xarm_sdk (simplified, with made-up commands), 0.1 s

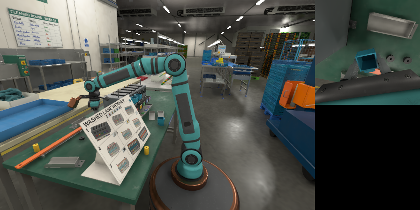R 332 615 81, 0 0 -100, -100 0 0, 49. Base. Camera -708 437 531, 91 -23 -34, -24 -97 2
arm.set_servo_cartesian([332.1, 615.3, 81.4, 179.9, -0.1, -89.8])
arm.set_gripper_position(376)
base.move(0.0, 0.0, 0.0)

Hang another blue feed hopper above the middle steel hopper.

arm.set_servo_cartesian([331.8, 615.6, 156.4, 179.8, -0.1, -92.6])
arm.set_gripper_position(301)
base.move(0.0, -0.1, 0.0)
